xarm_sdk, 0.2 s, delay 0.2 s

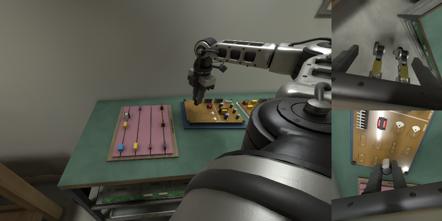R 316 -542 917, 0 0 -100, -91 40 0, 20. L 388 113 1022, 0 0 -100, 0 -100 0, 110. Base. Head -50 40. Camera 95 -66 1275, 49 -59 -64, -77 -64 0
right.set_servo_cartesian([316.4, -542.1, 917.3, 179.9, 0.1, -113.8])
right.set_gripper_position(157)
left.set_servo_cartesian([387.8, 113.1, 1022.1, 180.0, 0.0, 0.1])
left.set_gripper_position(850)
base.move(0.0, 0.0, 0.0)
head.move(-50.1, 39.6)

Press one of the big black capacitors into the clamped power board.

right.set_servo_cartesian([259.0, -576.6, 899.7, 180.0, -0.3, -138.9])
right.set_gripper_position(0)
left.set_servo_cartesian([387.9, 113.2, 1022.1, 180.0, 0.0, 0.1])
base.move(-0.2, 0.0, 0.0)
